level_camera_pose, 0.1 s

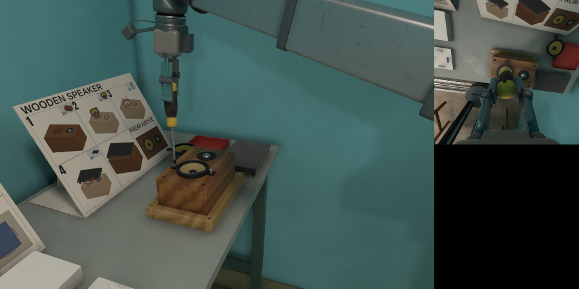R -108 175 704, -8 100 2, 18 0 98, 32. Base. Camera 466, -1 40 92, 100 1 0
R473544426492600502518500598032 B500500500

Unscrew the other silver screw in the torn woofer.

R473545426492600496455500589023
